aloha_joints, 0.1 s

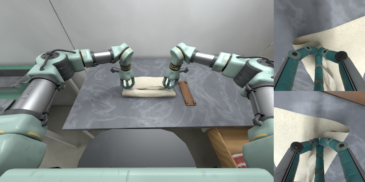R joints 88 36 -95 88 -123 101 36, 552 -213 910, -1 0 -100, -96 27 1, 1, tips 0 -7 147, 8 5 147, -7 5 147. L joints 88 17 -96 81 -122 100 47, 553 60 908, 0 0 -100, 97 24 0, 2, tips 0 5 146, 10 -7 145, -8 -6 146. Torso joints 368. Base. Head 0 50. Camera 105 -1 1398, 64 0 -77, 0 -100 0
[1.543, 0.298, -1.671, 1.406, -2.122, 1.754, 0.816, 0.02, 0.000, 0.005, 0.146, 0.010, -0.007, 0.145, -0.008, -0.006, 0.146, 1.538, 0.635, -1.655, 1.530, -2.140, 1.769, 0.627, 0.01, 0.000, -0.007, 0.147, 0.008, 0.005, 0.147, -0.007, 0.005, 0.147, 0.368, 0.000, 0.000, 0.000, -0.001, 0.874]

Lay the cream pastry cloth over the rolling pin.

[1.545, 0.290, -1.673, 1.380, -2.119, 1.752, 0.799, 0.04, 0.000, -0.010, 0.137, -0.008, 0.004, 0.134, 0.011, 0.007, 0.133, 1.539, 0.628, -1.655, 1.511, -2.138, 1.767, 0.616, 0.08, 0.000, 0.010, 0.136, -0.013, -0.008, 0.131, 0.014, -0.008, 0.131, 0.368, 0.000, 0.000, 0.000, -0.001, 0.874]
